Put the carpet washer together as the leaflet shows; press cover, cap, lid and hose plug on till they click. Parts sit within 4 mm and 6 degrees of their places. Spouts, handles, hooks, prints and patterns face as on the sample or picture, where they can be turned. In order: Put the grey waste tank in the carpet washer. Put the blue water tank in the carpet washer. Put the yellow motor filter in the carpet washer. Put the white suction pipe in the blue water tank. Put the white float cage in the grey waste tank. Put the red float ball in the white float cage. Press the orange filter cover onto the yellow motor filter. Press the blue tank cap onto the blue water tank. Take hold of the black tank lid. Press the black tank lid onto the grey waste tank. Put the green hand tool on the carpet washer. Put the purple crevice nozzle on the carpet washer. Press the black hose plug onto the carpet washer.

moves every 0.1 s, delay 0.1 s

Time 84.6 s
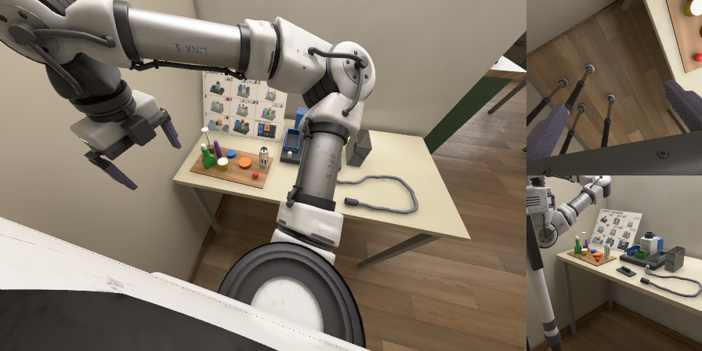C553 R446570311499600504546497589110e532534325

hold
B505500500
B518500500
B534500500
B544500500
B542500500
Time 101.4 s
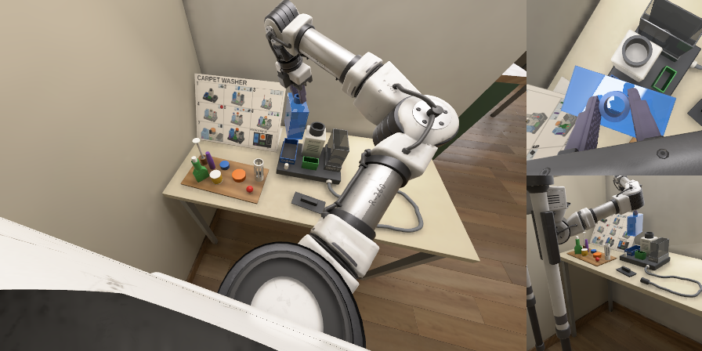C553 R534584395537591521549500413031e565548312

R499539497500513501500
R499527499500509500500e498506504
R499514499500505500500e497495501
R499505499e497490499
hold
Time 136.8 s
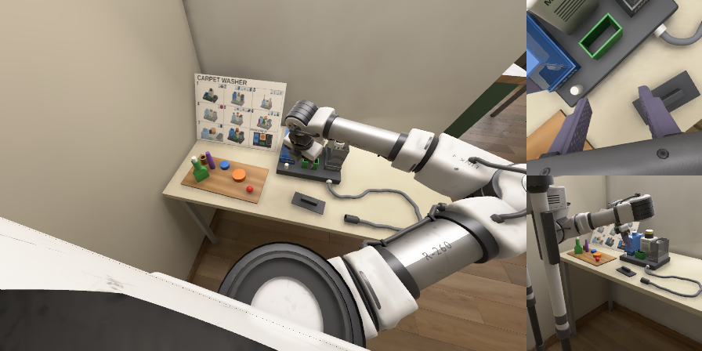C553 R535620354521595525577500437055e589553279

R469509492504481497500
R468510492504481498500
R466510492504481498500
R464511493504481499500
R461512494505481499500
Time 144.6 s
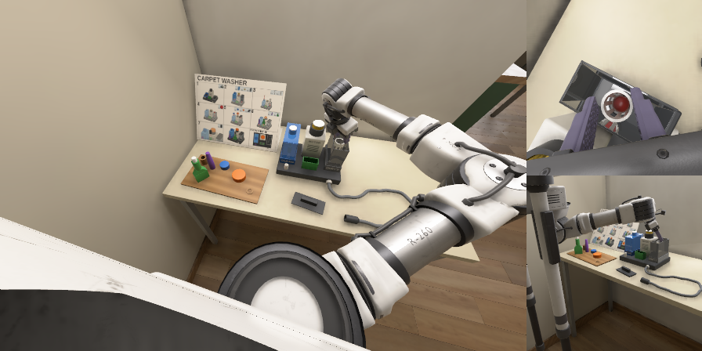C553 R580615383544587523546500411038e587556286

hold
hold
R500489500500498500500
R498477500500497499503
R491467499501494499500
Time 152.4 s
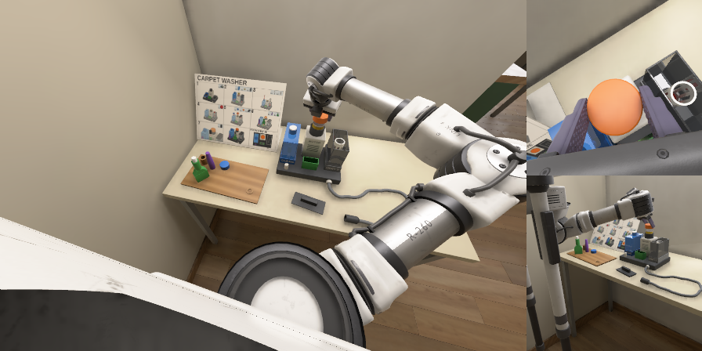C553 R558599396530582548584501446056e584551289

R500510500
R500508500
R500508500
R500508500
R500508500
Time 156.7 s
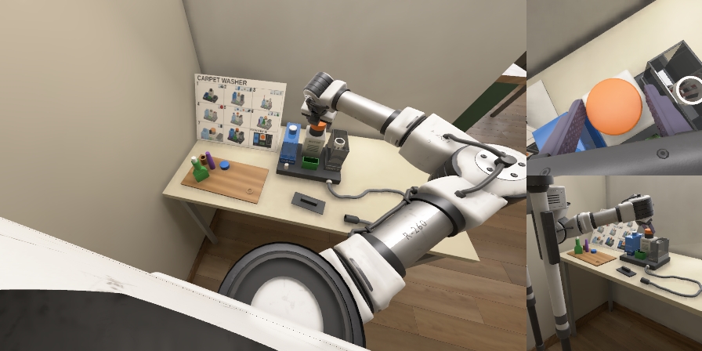C553 R558607396531582548584500446067e584554290

R499478500500499500500
R494469499500496500500
R486469498500493500500
R473477496500491500500
R460489494500489500500
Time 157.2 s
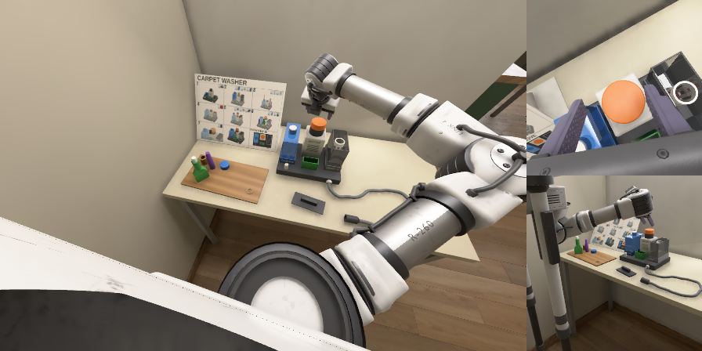C553 R552594395527582550589500454067e583549289

R451503493500487500500
R447513492500485500497
R446519492500483501500
R448521492500481501500
R451521493500480500500
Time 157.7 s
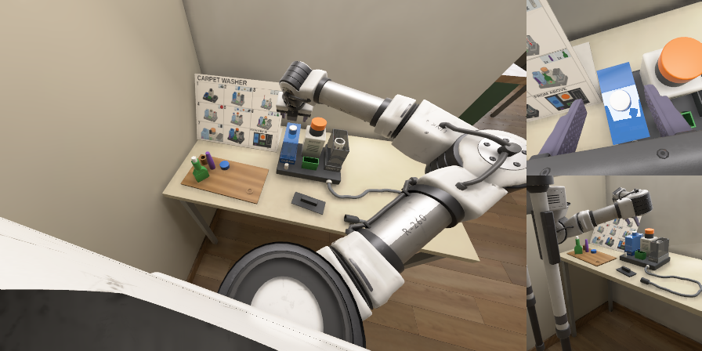C553 R528599392514582556597500476064e582550293

R454520493500480500500
R456519493500481500500
R457519493500481500500
R458519493500480500500
R458519492500480501497
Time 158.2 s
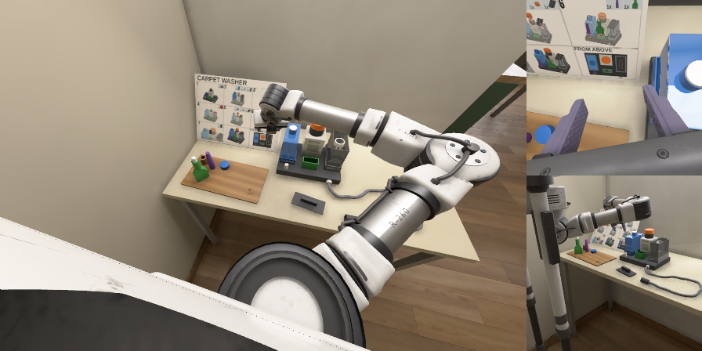C553 R505609388494582557599499511064e580557299

R457519492500481501500
R455520492500481500497e489511517
R452522491500480500497e485510520
R450523491500481500500e483513522
R450525490500482501500
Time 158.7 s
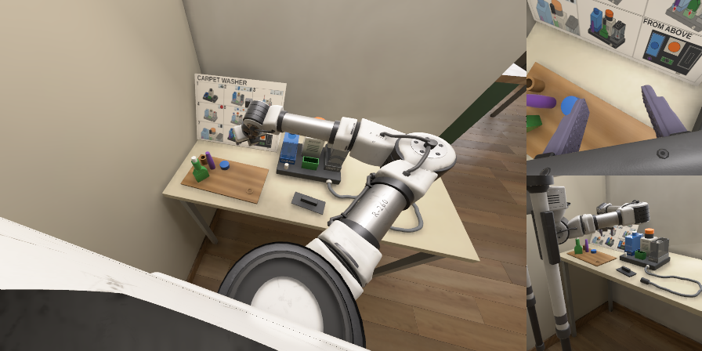C553 R482620384475582551590500544061e575563307

R451528490500484501500
R456532492500486500500
R463534493500488500500
R476531495500490500500
R488525497500493500500
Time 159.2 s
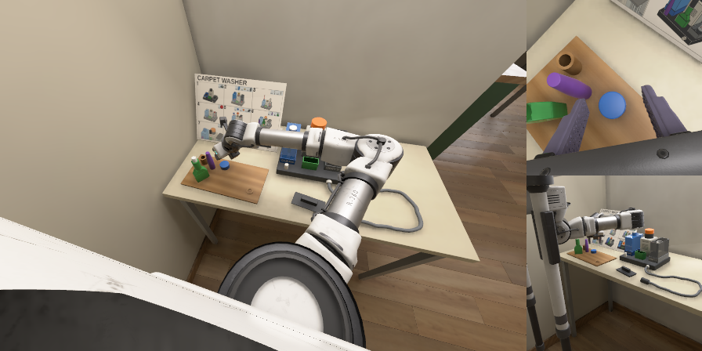C553 R459635380462582543575500566061e564573318

R496514499
hold
R500500500
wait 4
R500499501
hold
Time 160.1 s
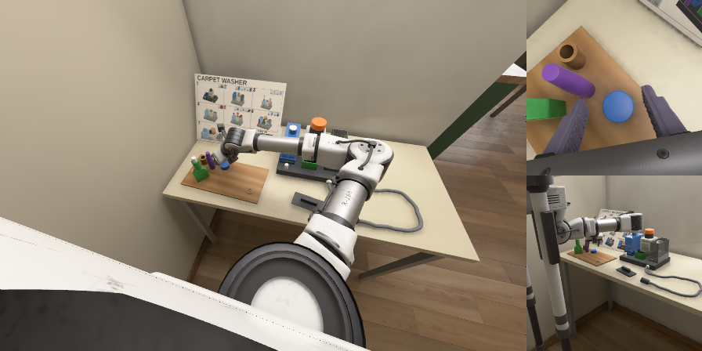C553 R457640379461582541572500569061e562577320

hold
hold
R500511499
R500521499
R500525500
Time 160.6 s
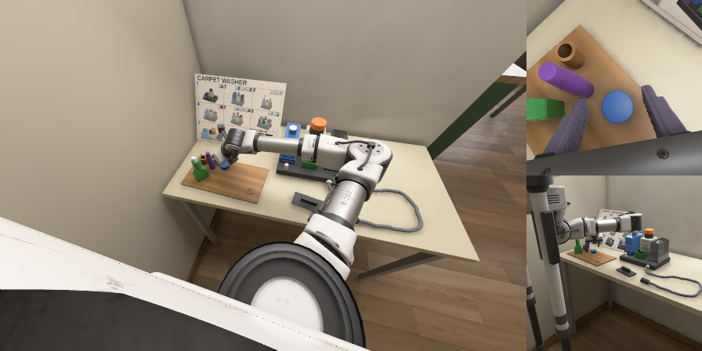C553 R457644379460582541572500569061e562579320

R501520500
R501512500
hold
hold
R500499500500500500469
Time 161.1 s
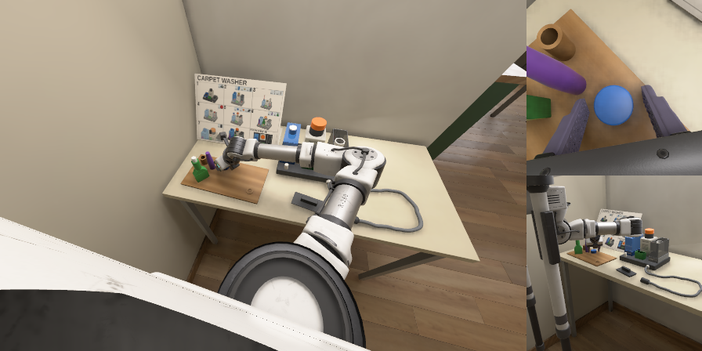C553 R458650379461582541572500569061e562583320

hold
hold
hold
hold
hold
hold
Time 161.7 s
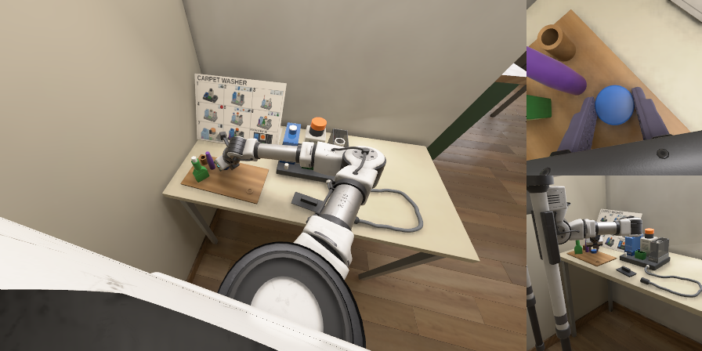C553 R458650379461582541572500569041e562583320

hold
R502494500
R506487501500501500500e505490497
R516480503500503500500e512484492
R527477506500505500500e517482487
R538472508500507500500e523480481
R543468509500508500500
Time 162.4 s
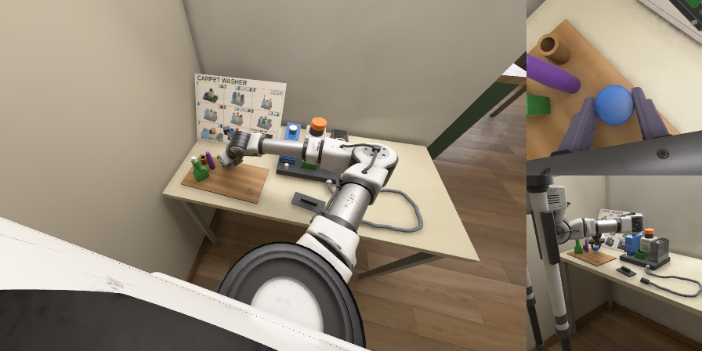C553 R466641381462582543576500565041e568575314

R545466509500510500500
R546467509500512500500
R546466509500514500500
R546466509500514500500
R546466510500514500500
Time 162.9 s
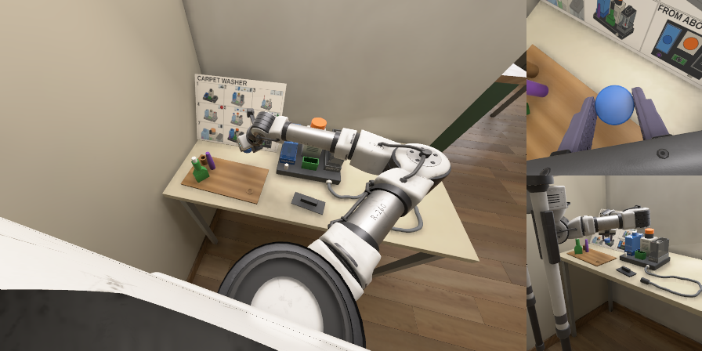C553 R489624385472582550587500548041e579565302

R546467510500515500500
R546467510499515500500
R546466509500513500500
R547467509500512500500
R547471509500510499500
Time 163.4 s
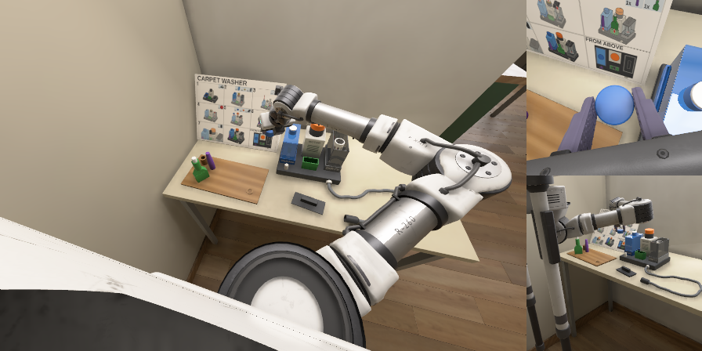C553 R511609390484582555596501528041e583558293

R543479509500508499500
R537489507500506500500
R525502505500505500500
R514510503500504500500
R505510502
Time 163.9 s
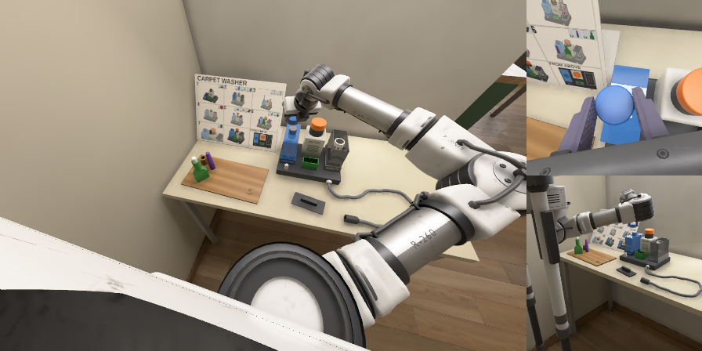C553 R531600394492582556599501514041e586555286

R502506500
hold
R500500500
hold
hold
R499504501
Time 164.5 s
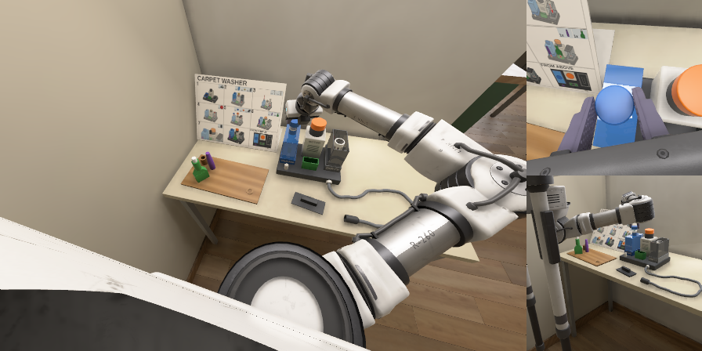C553 R532603394493582556599500512041e587556286

R499508501
R499510501
R500508500
R500508500
R500508500
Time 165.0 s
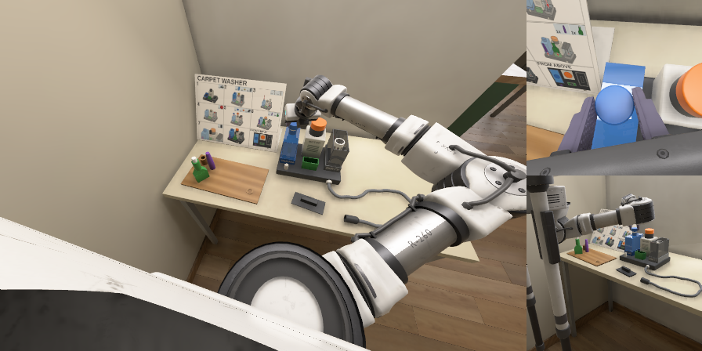C553 R532607394493582556599500512041e587558287

R500508500
R500506500
hold
hold
hold
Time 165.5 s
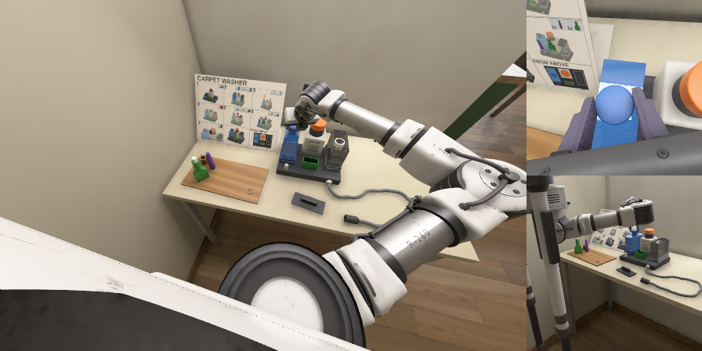C553 R532609394493582557599500513041e587559287

R500503499
R500506499
R500507500
R500506501
R500509502499500500500
R500512503498500500500
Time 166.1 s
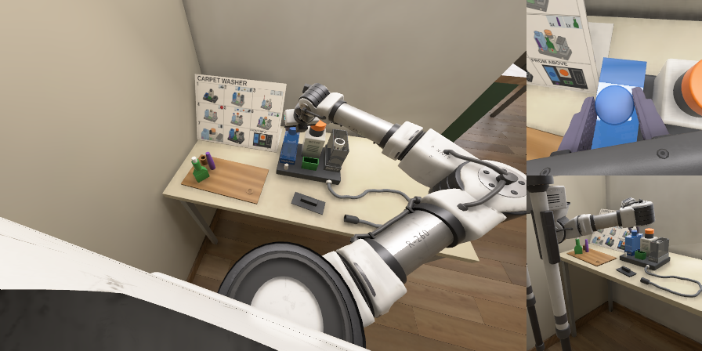C553 R532611394493582557599500512041e587560287

R500516503
R500519504498500499500
R500519504
R500518504497500500500
R500514502
